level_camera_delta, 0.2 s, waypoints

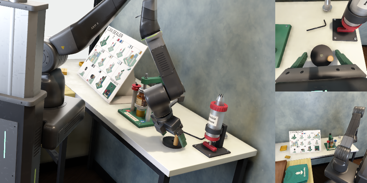R 225 616 1314, 44 81 39, 66 0 -75, 96. Base. Camera 642, 5 33 94, 99 -14 0

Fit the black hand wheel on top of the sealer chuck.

R501509501500500500500 B500500500
